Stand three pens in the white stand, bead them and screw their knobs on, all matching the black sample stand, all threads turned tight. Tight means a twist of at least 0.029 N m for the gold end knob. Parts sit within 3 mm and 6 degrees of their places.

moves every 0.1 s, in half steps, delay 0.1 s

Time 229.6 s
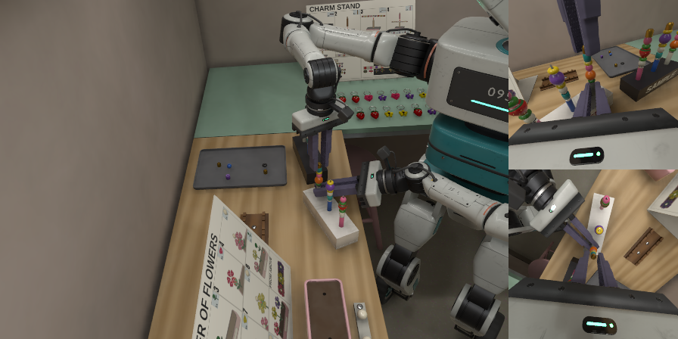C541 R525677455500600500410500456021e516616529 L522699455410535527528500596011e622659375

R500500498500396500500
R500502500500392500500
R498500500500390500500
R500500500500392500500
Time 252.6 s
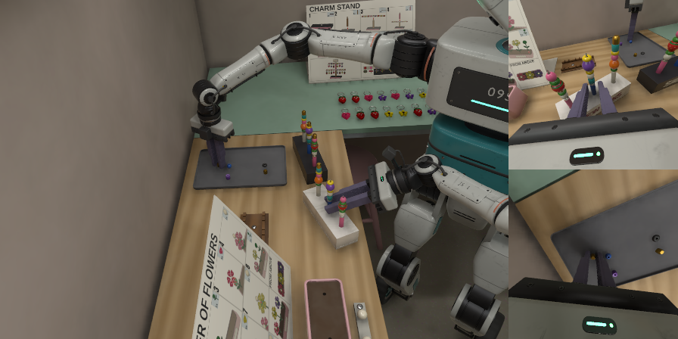C541 R450713505500600500585500448014e517624532 L528699441413548510512500599024e622651370

R500500500500500500497
L500500500500500500497
hold
L500500500500500500497
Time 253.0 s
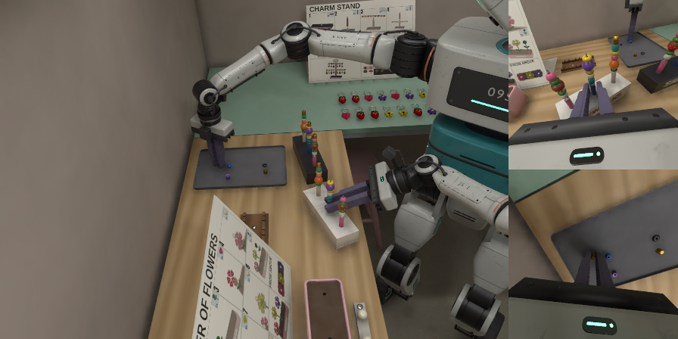C541 R450713505500600500585500448013e517624532 L528699441413548510512500599018e622651370

hold
L500500500500500500497
hold
L500500500500500500497
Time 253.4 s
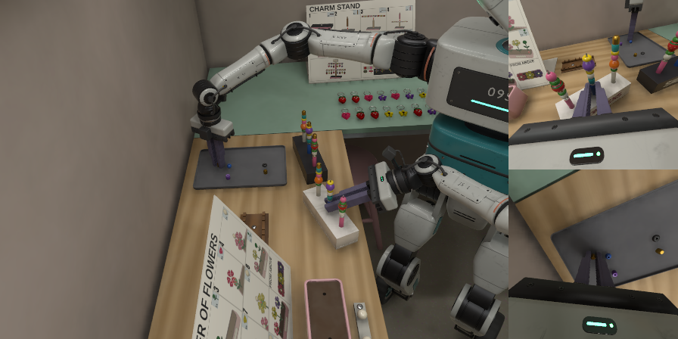C541 R450713505500600500585500448013e517624532 L528699441413548510512500599012e622651370

hold
R500488498
R502466498
R508454494500494500500
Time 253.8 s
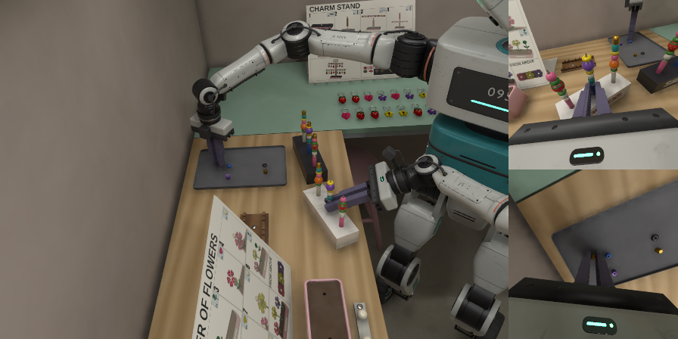C541 R450711505500600500585500448013e517624532 L528699441413548510512500599011e622651370

R519454487500480500500
R527462479500466500500
R533474473500454500500
R537480469500448498500
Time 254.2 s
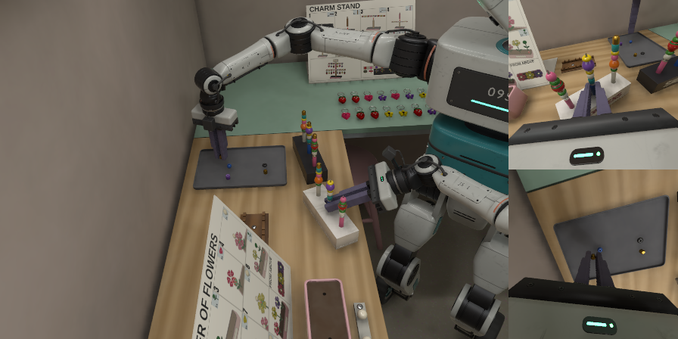C541 R456701500499600500595501469013e521624538 L528699441413548510512500599011e622651370

R537480467500446498500
R539480465500446500500
R541480466500448500500
R541480468500448498500
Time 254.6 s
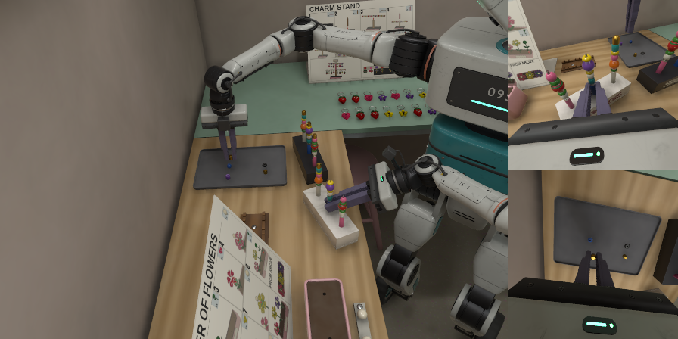C541 R465697493499600500599501510013e523624541 L528699441413548510512500599011e622651370

R539482467500448498500
R541482466500448498500
R541480466500446498500
R541480468500446500500
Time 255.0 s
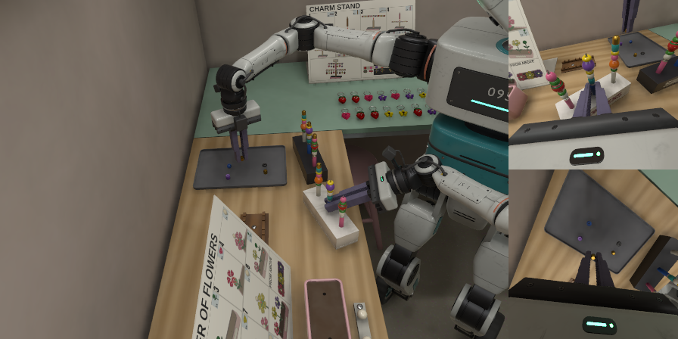C541 R473692486500600500587500549013e523624542 L528699441413548510512500599011e622651370

R541480468500448500500
R541480466500448498500
R539480465500448498500
R539480467500448498500
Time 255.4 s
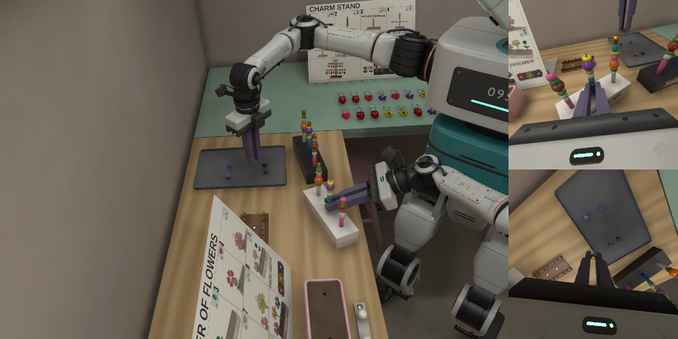C541 R482688478499600500561500579013e523624542 L528699441413548510512500599011e622651370

R539480467500446498500
R541480466500446500500
R541482466500448500500
R539482467500448498500
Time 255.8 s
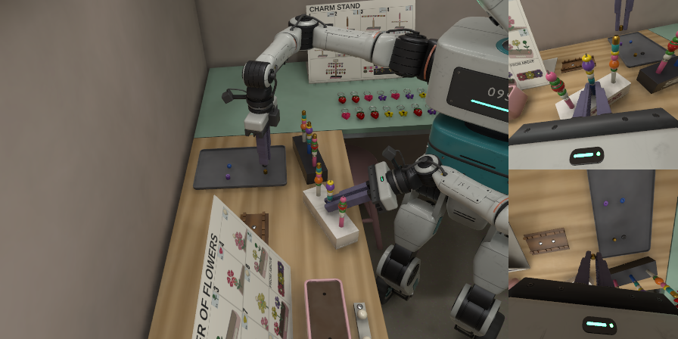C541 R491683471499600500524500597013e522623540 L528699441413548510512500599011e622651370

R539480467500448498500e491484486 Le500500500
R537482469500448500500
R535482471500446500500
R537484471500446498500
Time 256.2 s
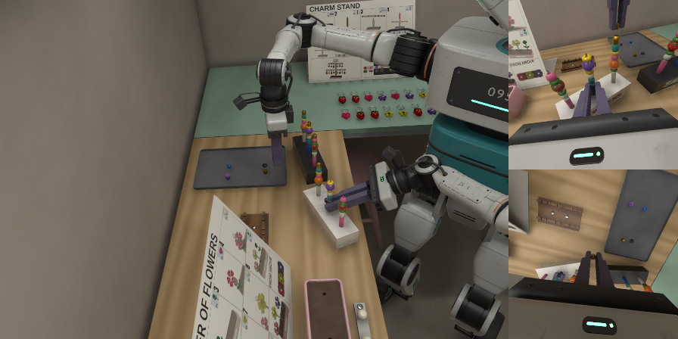C541 R499680465499600500488500599013e520620537 L528699441413548510512500599011e622651370

R543480464500448498500
R545478462500448500500
R545478462500446500500
R543480466500446500500e489478472
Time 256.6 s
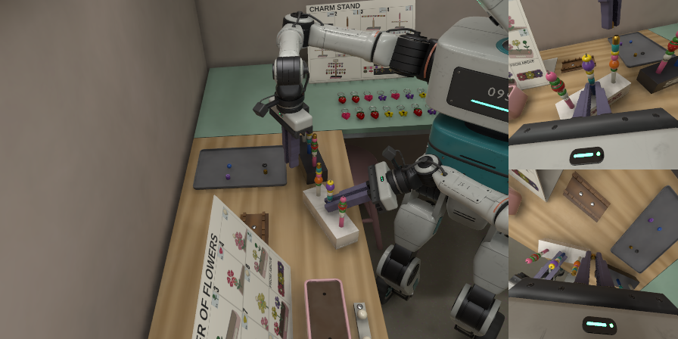C541 R509675456499600500445500583013e517617530 L528699441413548510512500599011e622651370

R541484468500448498500e491474472
R539486467500448498500e489482468
R539488465500448500500e489484466
R541492466500448500500
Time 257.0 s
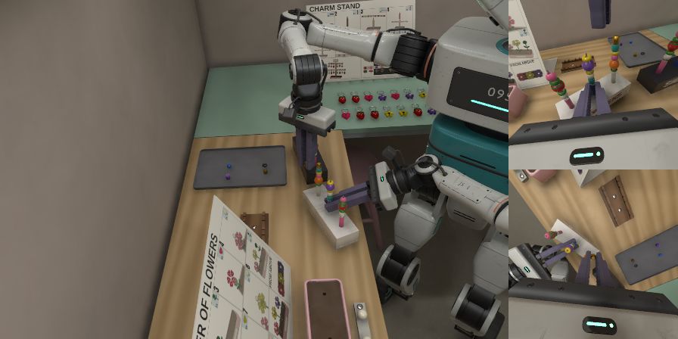C541 R518671449499600500416499555013e514612523 L528699441413548510512500599011e622651370

R541494468500448498500
R539496467500448498500
R537498467498450500500
R531498473498458500500
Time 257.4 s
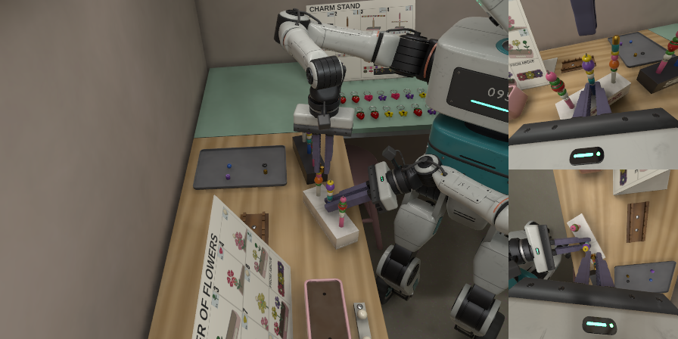C541 R527670441500600500402500518013e512609515 L528699441413548510512500599011e622651370

R523498481500470500500
R512498488500484500500
R504500496500494498500
hold
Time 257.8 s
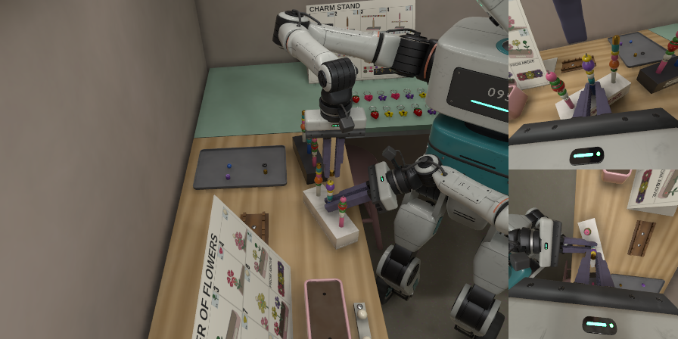C541 R530670439500600500400500503013e512608511 L528699441413548510512500599011e622651370

hold
hold
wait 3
R500510506500500502494
R500520512500500500494
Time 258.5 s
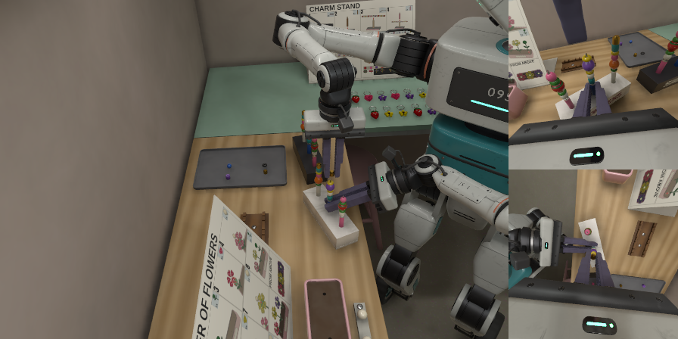C541 R530670439500600500400500503013e512608511 L528699441413548510512500599011e622651369

R500522508500500500494
R500518502e500500504
R500516500
R500514500
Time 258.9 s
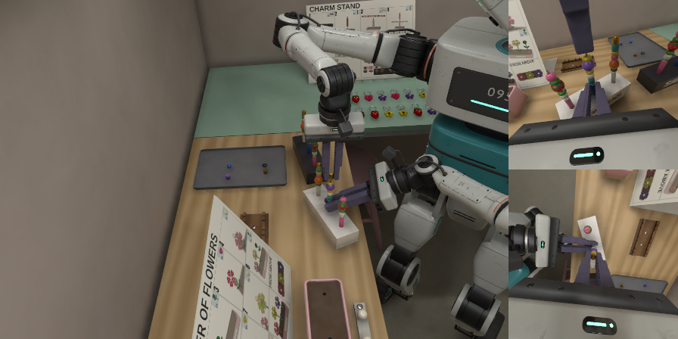C541 R530675440500600500400500503012e512610513 L528699441413548510512500599011e622651370

R500512500
R500506500
R500502500
R500502500500508500500
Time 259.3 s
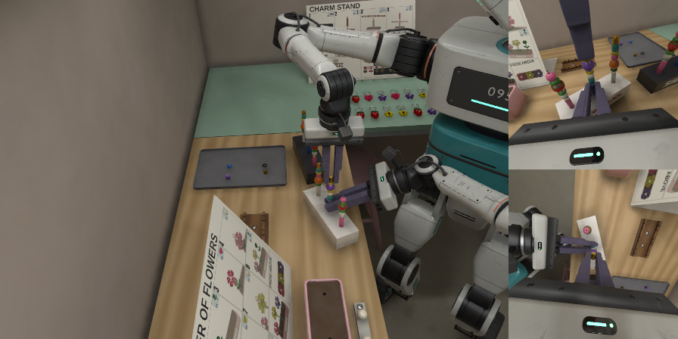C541 R530677440500600500400500503012e512610513 L528699441413548510512500599011e622651370

R500502500500544500500
R500502500500584500500
R500502500500604500500e502492502
R500502500500608500500
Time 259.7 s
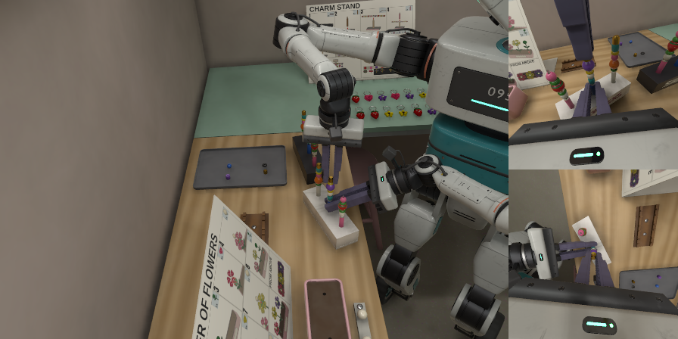C541 R530677440500600500406500535012e512610513 L528699441413548510512500599011e622651370

R500502500500608500500
R500502500500608500500
R500502500498606500500e502494502
R500502500498606500500
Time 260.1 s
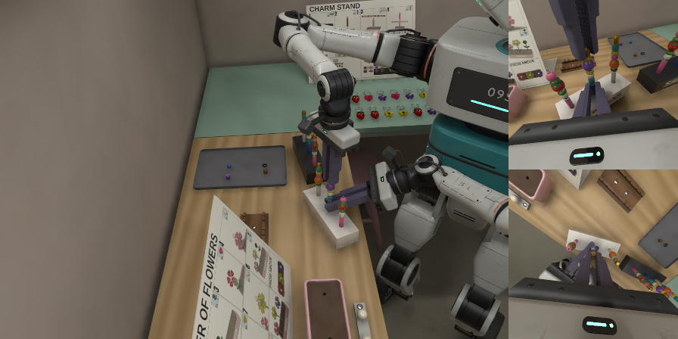C541 R530677440499600500461499592012e512609513 L528699441413548510512500599011e622651369

R500502500500608498500
R500502500500608498500e502492500
R500502500500606500500
R500502500500606500500
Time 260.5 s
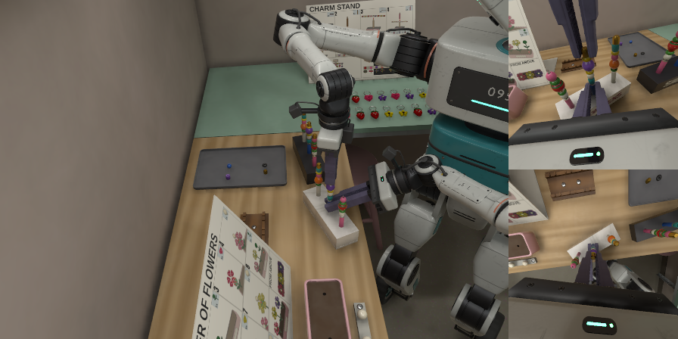C541 R530677440500600500550500587012e512607513 L528699441413548510511500599011e622651369

R500502500500606500500e502494502
R500502500498606500500
R500502500500606500500
R500502500500606500500e502492498
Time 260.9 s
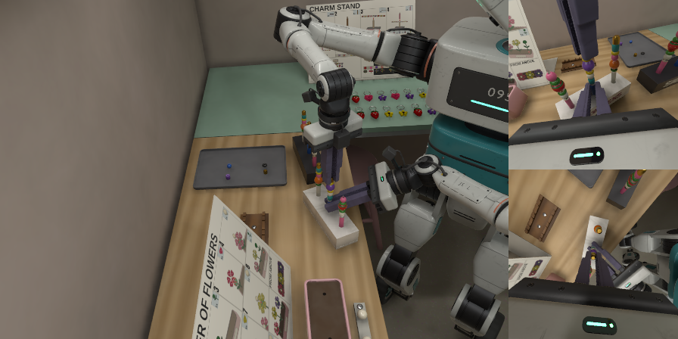C541 R530677441500600500594500534012e513607514 L528700441413548510511500599011e622651369

R500502498500608500500
R500502500500608500500
R500502500500606500500e502492500
R500502500500606500500
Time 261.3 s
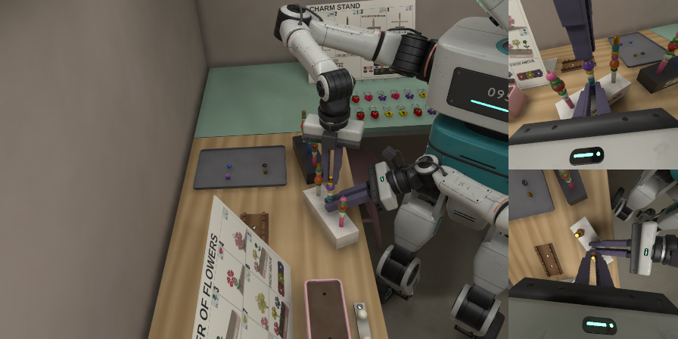C541 R530677440500600500584500446012e513605513 L528700441413548510511500599011e622651369

R500502500500606500500
R500502500500606500500e502492502
R500502498500606500500
R500502498500608500500
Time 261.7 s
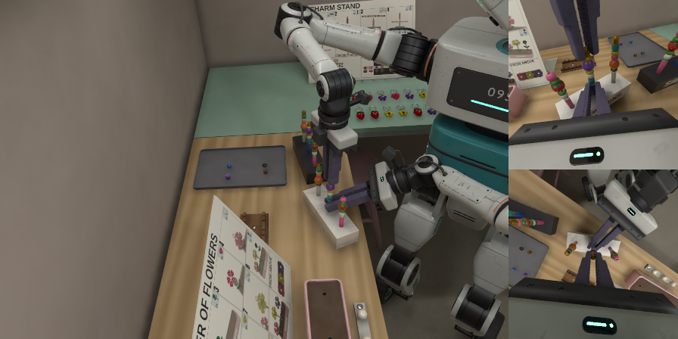C541 R530677441500600500529500404012e514604514 L528700441413548510512500599011e622651370

R500502500500608500500e504488500
R500502500500606500500
R500502500500606500500
R500502500500600500500
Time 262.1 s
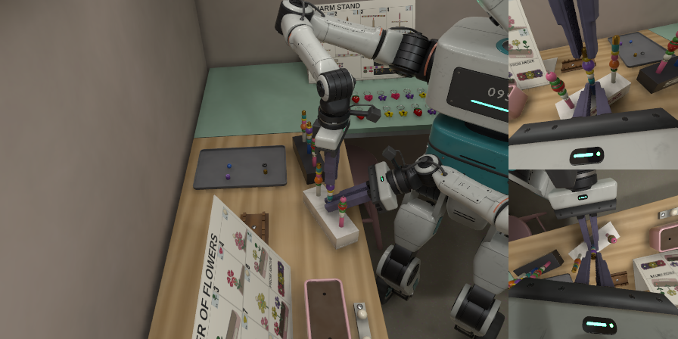C541 R530677440500600500442500419012e514601513 L528700441413548510512500599011e622651369

R500502500500562500500
hold
R500502500500502500500
hold
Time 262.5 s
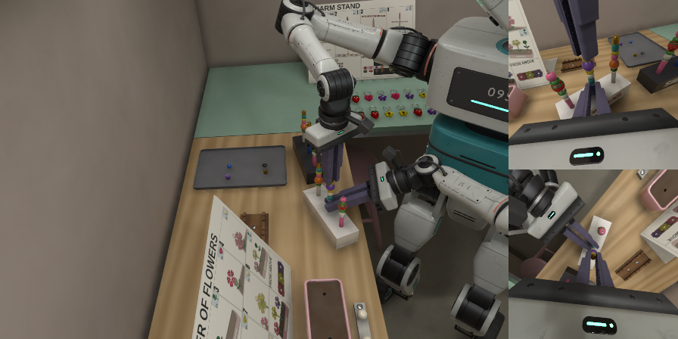C541 R530677440500600500416500446012e514601513 L528699441413548510512500599011e622651369

R500502500500500500510
R500502500500500500509
hold
hold
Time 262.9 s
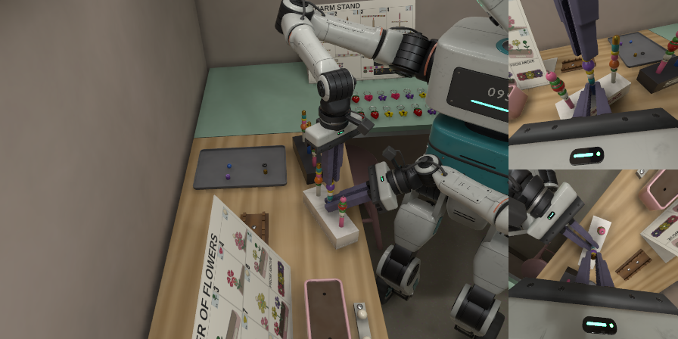C541 R530677440500600500415500447015e514601513 L528699441413548510512500599011e622651369

hold
R500500500500498500500
R500498500500490500500
R500498500500454500500
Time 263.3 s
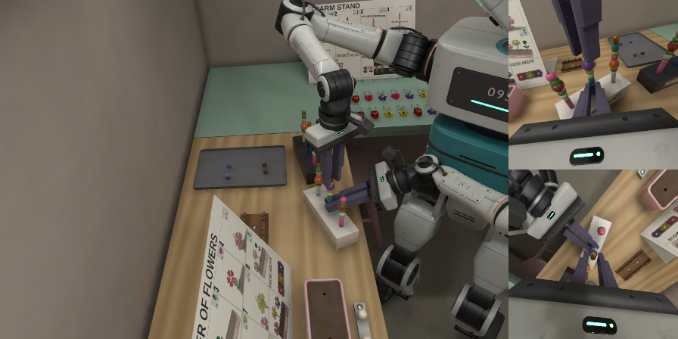C541 R530677440500600500417500444021e514601513 L528699441413548510512500599011e622651370

R500500500500414500500e500500502
R498500500500396500500
R500500500500394500500
R500500500500392500500
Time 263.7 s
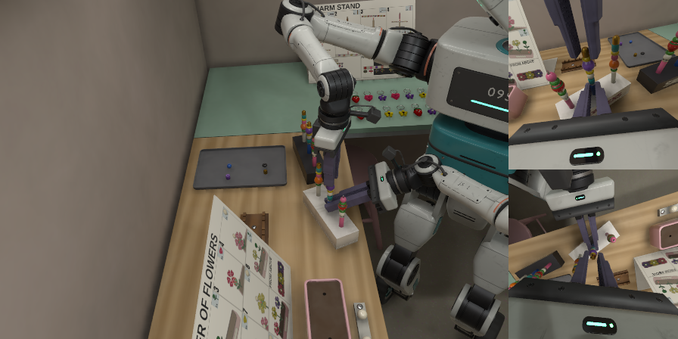C541 R530677440500600500465500406021e514602513 L528699441413548510512500599011e622651370

R500500500500392500500e498506500
R500500500500392500500
R500500500500392500500
R500500500500392500500e498508500
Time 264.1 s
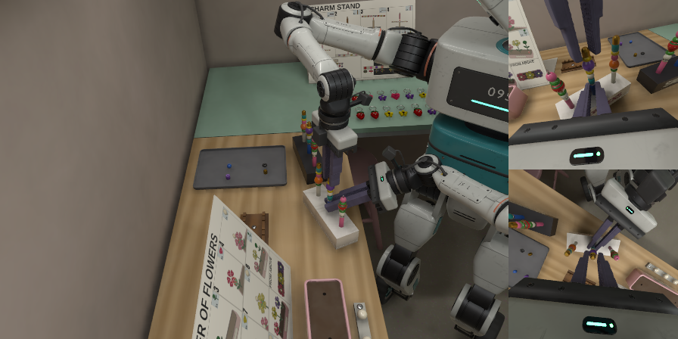C541 R530677440500600500554500416021e513604513 L528699441413548510512500599011e622651370

R500500500500394500500
R500500500500394500500e500502498
R500500500500392500500
R500500500500392500500
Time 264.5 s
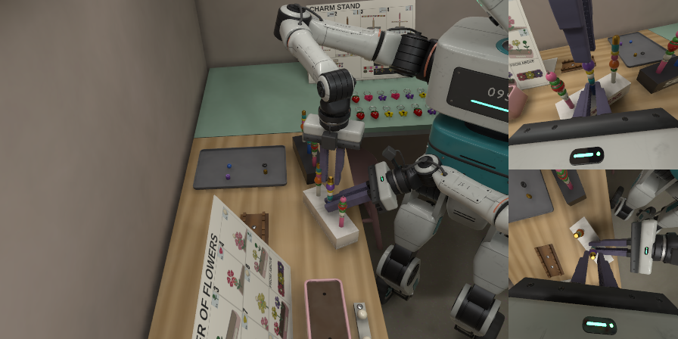C541 R530677440500600500598500482021e513605513 L528699441413548510512500599011e622651370

R500500500500392500500
R500500500500392500500e500502498
R500500500500392500500
R500500500500392500500
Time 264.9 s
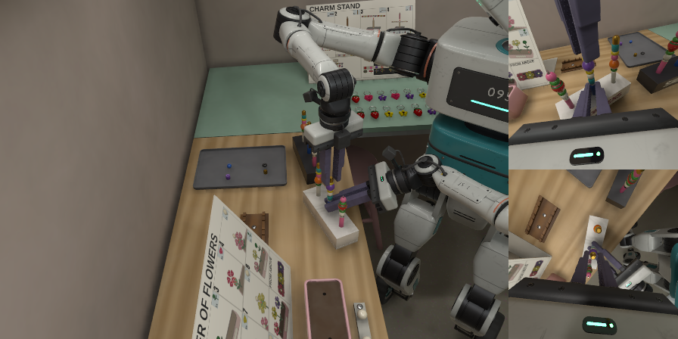C541 R530677440500600500586500551021e513607513 L528699441413548510512500599011e622651369

R500502500500394500500
R500502500500394500500e500502498
R500500500502392500500
R500498500502392500500
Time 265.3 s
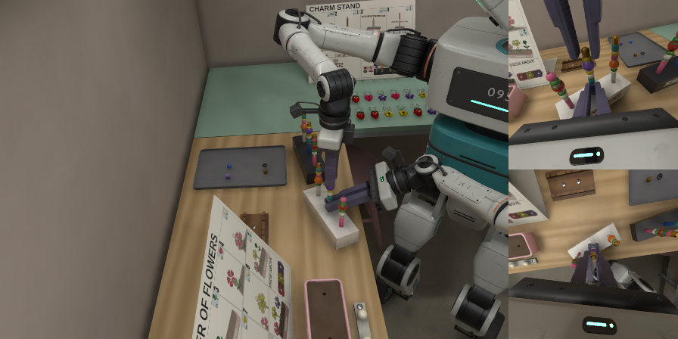C541 R530677440500600500512500599021e512608513 L528699441413548510512500599011e622651369

R500500500500392500500
R500500500500392500500e500500500
R500500500500392500500
R500500500500394500500
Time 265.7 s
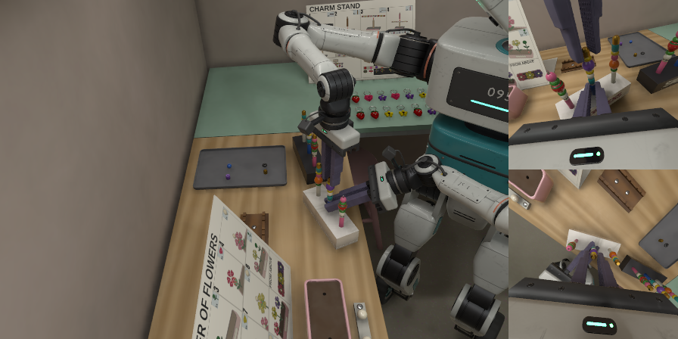C541 R530677440500600500435500576021e512609513 L528699441413548510512500599011e622651369

R500502500500394500500
R500500500500392500500e500500498
R500500500502400500500
R500498500500438500500
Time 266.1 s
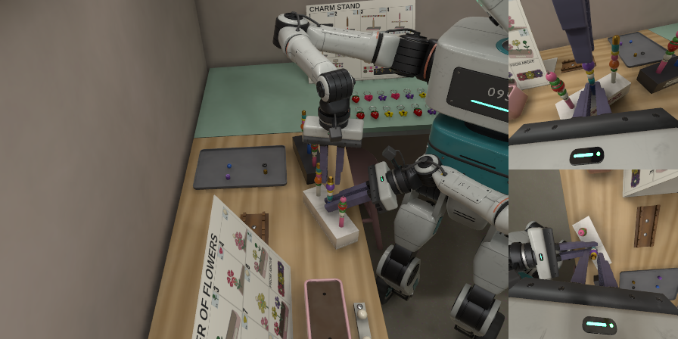C541 R530677440500600500400500507021e512610513 L528699441413548510512500599011e622651370

R500500500500478500500
hold
hold
R500500500500500500479 L500500500500500500494
L500500500500500500494
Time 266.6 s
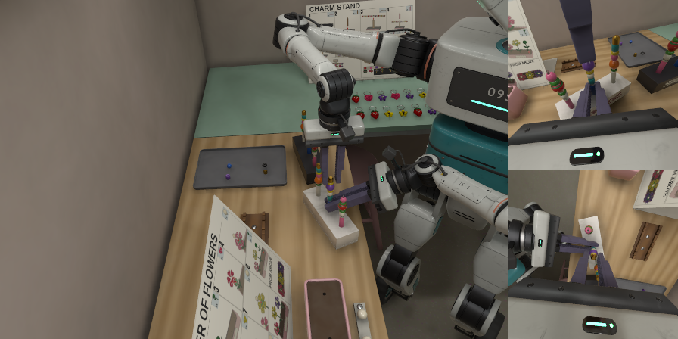C541 R530677440500600500400500497021e512611513 L528699441413548510512500599011e622651370

L500500500500500500494
hold
hold
hold
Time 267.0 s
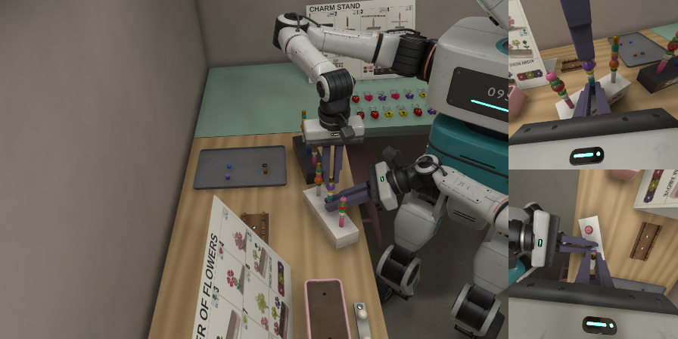C541 R530677440500600500400500497012e512611513 L528699441413548510512500599011e622651370

R500500500500508500500
R500500500500546500500
R500500500500586500500
R500500500500604500500e502492502
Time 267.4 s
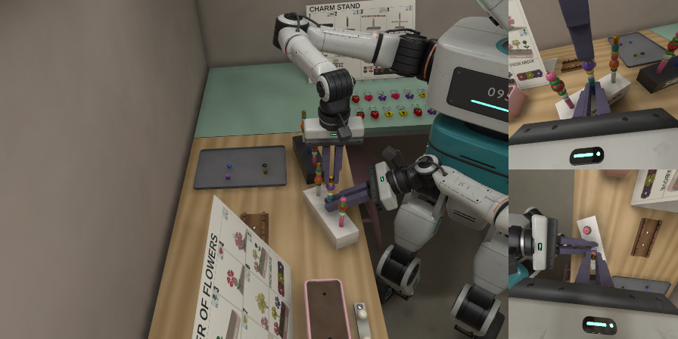C541 R530677440500600500402500521012e512611513 L528699441413548510512500599011e622651369

R500500500500608500500
R500500500500608500500
R500500500500608500500e502492500
R500500500500608500500
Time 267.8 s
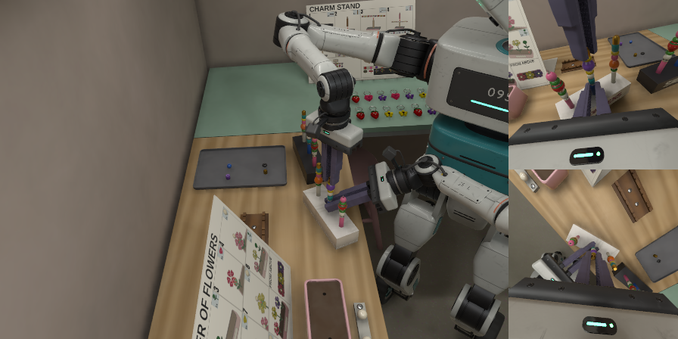C541 R530677440500600500440500580012e512610513 L528699441413548510512500599011e622651369

R502500500500608500500
R500500500500608500500
R500500500500608500500e500494502
R500500500498608500500
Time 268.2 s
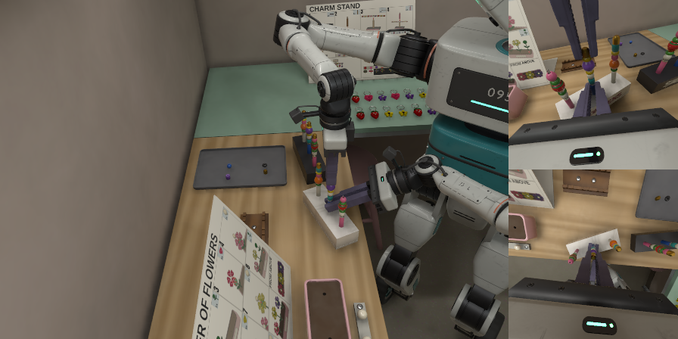C541 R530677440499600500528500596012e512608513 L528699441413548510511500599011e622651369

R502500500498608500500e504488502
R502500500500608498500
R500500498500608498500
R500500498498608500500
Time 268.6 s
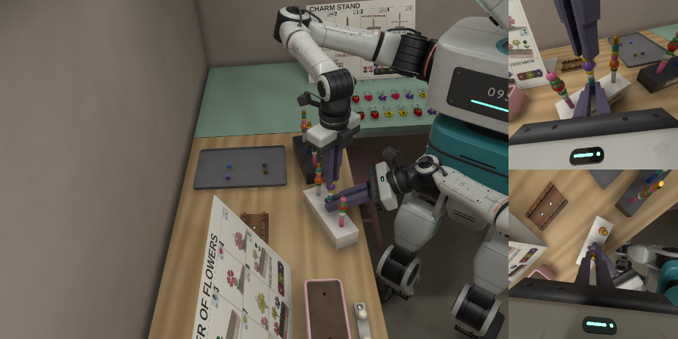C541 R530677441500600500584500554012e513606513 L528699441413547510511500599011e622651369

R500500500498608500500e504490502
R500500500500608500500 L500500500498500500500
R500500498500608500500
R500500498500608500500
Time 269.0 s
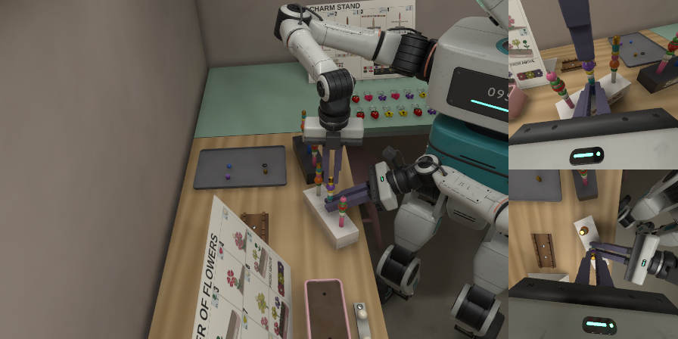C541 R530677441500600500594500465012e513605513 L528700441413548510511500599011e622651369

R500500498498608500500
R500500500498608500500e504490502
R498500500500608500500
R500500500500608500500
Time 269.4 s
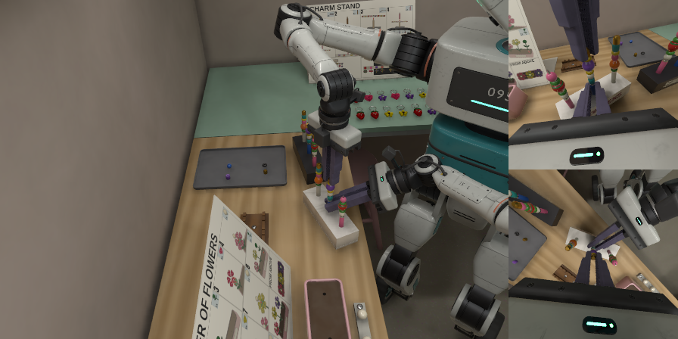C541 R530677440500600500547500412012e513604514 L528700441413548510511500599011e622651369

R498500500500608500500
R500500500500608500500e504488500
R498500500500608500500
R500500500500608500500
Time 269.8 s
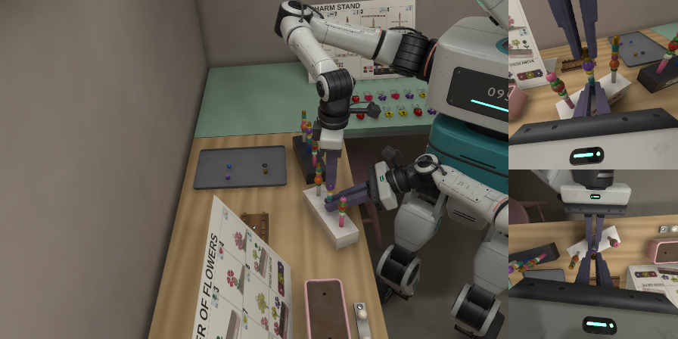C541 R530677440500600500458500409012e514602514 L528700441413548510511500599011e622651370

R500500500500602500500
R500500500500562500500
R500500500500520500500
R500500500500504500500
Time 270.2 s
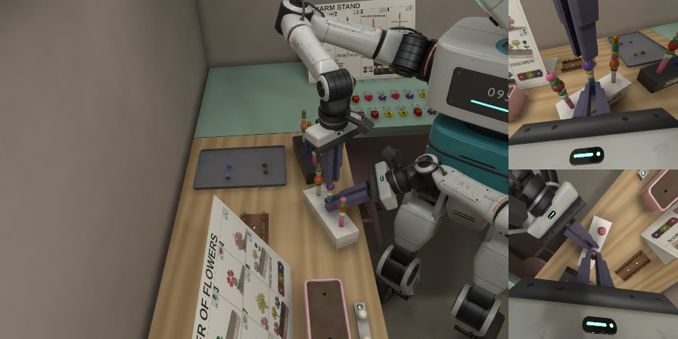C541 R530677440500600500415500447012e514601513 L528700441413548510511500599011e622651370

hold
hold
R500500500500500500510
R500500500500500500509
hold
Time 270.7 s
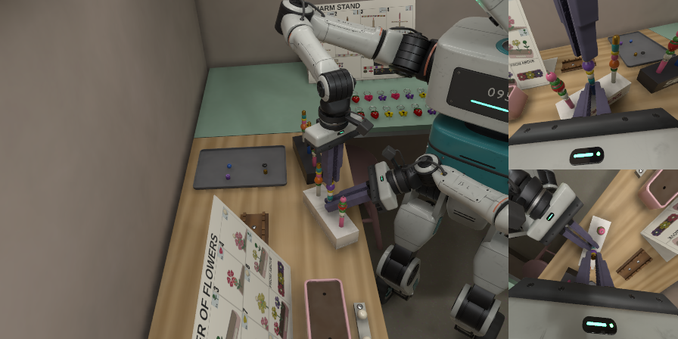C541 R530677440500600500414500448012e514601513 L528700441413548510511500599011e622651370

hold
hold
hold
R500500500500492500500e502494500
R500500500500454500500e500498500
